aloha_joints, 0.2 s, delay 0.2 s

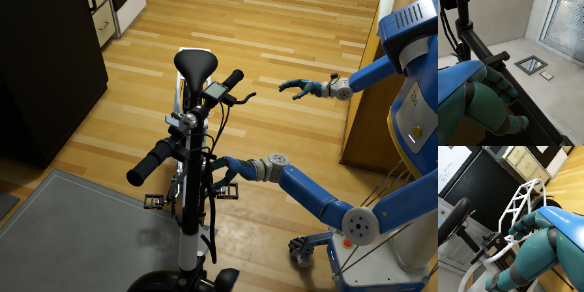R joints -39 46 -7 89 -126 -34 -87, 336 -516 788, 91 41 -5, 39 -90 -20, 80, tips 15 -1 125, 21 94 126, 4 94 125. L joints 38 9 -58 70 -71 -77 89, 688 25 931, 85 39 -36, -41 5 -91, 35, tips 15 -22 125, 21 -72 125, 4 -72 125. Torso joints 635. Base. Camera 696 763 1905, -4 -67 -74, -100 7 -1
[0.664, 0.157, -1.005, 1.220, -1.232, -1.337, 1.554, 0.37, 0.015, -0.022, 0.125, 0.021, -0.072, 0.125, 0.004, -0.072, 0.125, -0.686, 0.808, -0.115, 1.549, -2.195, -0.597, -1.522, 0.83, 0.015, -0.001, 0.125, 0.021, 0.094, 0.126, 0.004, 0.094, 0.125, 0.635, 0.000, 0.000, 0.000]

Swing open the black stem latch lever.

[0.656, 0.151, -1.014, 1.182, -1.247, -1.334, 1.592, 0.37, 0.015, -0.021, 0.125, 0.021, -0.072, 0.125, 0.004, -0.072, 0.125, -0.687, 0.809, -0.115, 1.549, -2.195, -0.598, -1.522, 0.84, 0.015, -0.001, 0.124, 0.021, 0.094, 0.125, 0.004, 0.095, 0.125, 0.635, 0.000, 0.000, 0.000]
